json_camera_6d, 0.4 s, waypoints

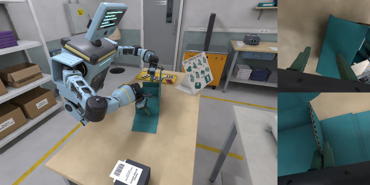R 70 142 988, 49 79 38, -18 51 -84, 2. L 114 -84 1236, -8 100 -5, -15 -7 -99, 60. Base. Camera 650, -2 -86 -51
{"right": {"position": [0.070, 0.142, 0.988], "rotation": [0.852, -0.348, -0.391, -0.176, 0.512, -0.840], "gripper": 0.002}, "left": {"position": [0.114, -0.084, 1.236], "rotation": [0.985, 0.074, -0.154, -0.150, -0.065, -0.987], "gripper": 0.060}, "base": [0.000, 0.000, 0.000]}

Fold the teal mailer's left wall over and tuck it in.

{"right": {"position": [0.070, 0.145, 0.989], "rotation": [0.851, -0.348, -0.393, -0.176, 0.516, -0.838], "gripper": 0.000}, "left": {"position": [0.107, -0.060, 1.206], "rotation": [0.985, 0.073, -0.154, -0.150, -0.061, -0.987], "gripper": 0.060}, "base": [0.000, 0.000, 0.000]}
